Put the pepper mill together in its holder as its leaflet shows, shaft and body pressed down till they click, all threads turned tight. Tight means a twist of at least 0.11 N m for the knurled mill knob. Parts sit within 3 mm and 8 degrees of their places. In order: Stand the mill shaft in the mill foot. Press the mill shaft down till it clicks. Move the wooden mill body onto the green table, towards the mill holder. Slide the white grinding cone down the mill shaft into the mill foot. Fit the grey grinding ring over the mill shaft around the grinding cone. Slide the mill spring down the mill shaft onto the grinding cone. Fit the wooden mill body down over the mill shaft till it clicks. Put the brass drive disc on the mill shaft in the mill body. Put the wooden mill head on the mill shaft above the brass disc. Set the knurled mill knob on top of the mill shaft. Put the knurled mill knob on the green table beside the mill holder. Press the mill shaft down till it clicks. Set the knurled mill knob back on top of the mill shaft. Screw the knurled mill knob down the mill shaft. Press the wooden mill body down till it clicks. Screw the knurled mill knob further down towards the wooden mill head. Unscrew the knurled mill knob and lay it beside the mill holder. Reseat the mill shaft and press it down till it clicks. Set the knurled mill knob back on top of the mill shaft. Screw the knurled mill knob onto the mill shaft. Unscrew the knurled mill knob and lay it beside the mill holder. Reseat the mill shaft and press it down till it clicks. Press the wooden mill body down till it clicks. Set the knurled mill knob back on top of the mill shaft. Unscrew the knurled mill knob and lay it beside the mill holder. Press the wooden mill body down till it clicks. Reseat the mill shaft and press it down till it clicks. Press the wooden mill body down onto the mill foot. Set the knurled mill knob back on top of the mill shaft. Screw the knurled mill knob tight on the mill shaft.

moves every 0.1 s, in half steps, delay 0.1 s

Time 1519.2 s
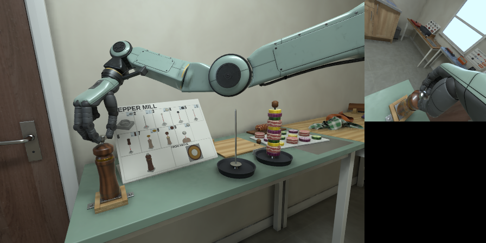C511 R440530372500600500439500420022t520534648i531575650m508575650r486551567e531495367

Rt500496500i500506500m500507500
Rm500503500r500499506
Rr500499507
hold
Rr500499504
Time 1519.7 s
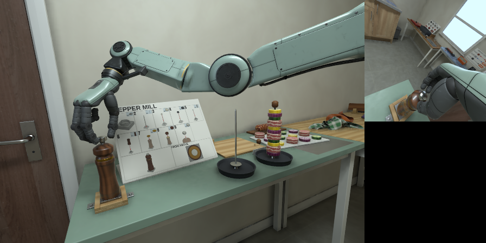C511 R440530372500600500439500420034t519530648i531582650m508583650r487549577e531495367

Rr500500502
hold
R500502500
R500504500
R502506499
R502504499
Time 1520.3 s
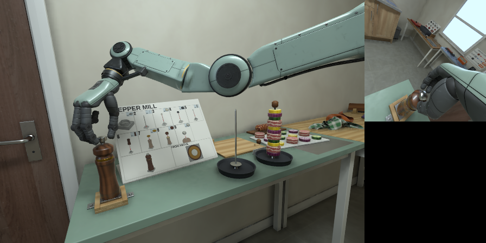C511 R440531372500600500439500420034t519530648i531582650m508583650r487549580e531495367

R500504500
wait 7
Rt500502500i500498500m500497500
Ri500499500m500499500r500500499
Rr500500498
Ri500499500m500499500r500499500
Rr500500501
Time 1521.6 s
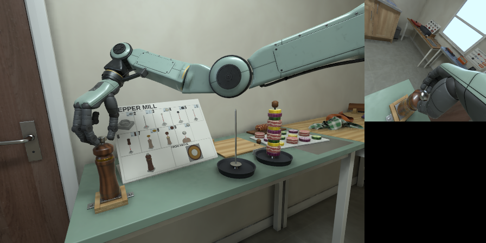C511 R440531372500600500439500420030t520531648i531580650m508580650r487548579e531496367

Rt500501500r500500499
Rr500500501
Ri500499500m500499500r500500499
Rr500500501
Rt500501500
Rm500499500r500500499
Rt500500501m500501500r500500501
Rm500501500
Rr500500501
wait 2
Rt500503499
Rr500500499
Rt500502499i500499500m500499500r500500499
Rt500501500i499500500
Rr500500499
hold
Rr500500499
Rt500499500i501499500m500499500r500500501
hold
Rt500501500i501498500m500498500
Ri500501500m499500500
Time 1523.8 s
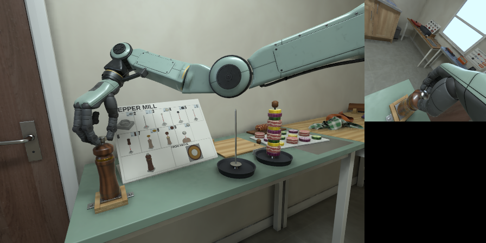C511 R440531372500600500439500420023t520535649i531577650m508577650r487548579e531496367

Rt500501500i500499500m500499500
hold
Rr500500499
hold
Ri500499500m500499500r500500501
Rt500501500i499500500r500500501
Rr500500499
Ri500500501r500500501
Ri501500500r500500501
Rr500500501
Rr500500499
Rr500500498
hold
Rt500501500
Rr500500499
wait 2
Ri499499500
